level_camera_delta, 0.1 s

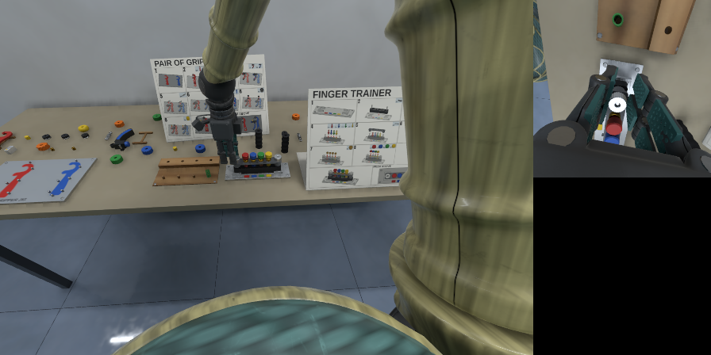R -119 434 519, 0 100 1, 7 -1 100, 24. Base. Head -17 46. Camera 513, 0 72 70, 100 0 0

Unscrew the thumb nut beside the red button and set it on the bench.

R502500490500442500496 B500500500
